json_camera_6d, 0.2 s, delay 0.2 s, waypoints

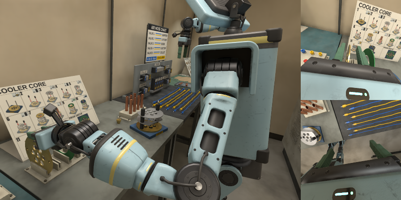R 217 -300 1207, -9 94 32, 46 -25 85, 110. L -365 105 574, -87 4 49, 47 -25 85, 35. Base. Camera 493, 9 -94 -32
{"right": {"position": [0.217, -0.300, 1.207], "rotation": [-0.885, -0.224, 0.408, 0.457, -0.251, 0.853], "gripper": 0.110}, "left": {"position": [-0.365, 0.105, 0.574], "rotation": [-0.151, -0.968, -0.200, 0.466, -0.249, 0.849], "gripper": 0.035}, "base": [0.000, 0.000, 0.000]}

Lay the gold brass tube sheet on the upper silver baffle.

{"right": {"position": [0.217, -0.301, 1.206], "rotation": [-0.885, -0.226, 0.407, 0.457, -0.249, 0.854], "gripper": 0.110}, "left": {"position": [-0.366, 0.107, 0.576], "rotation": [-0.153, -0.968, -0.201, 0.463, -0.250, 0.850], "gripper": 0.035}, "base": [0.000, 0.000, 0.000]}
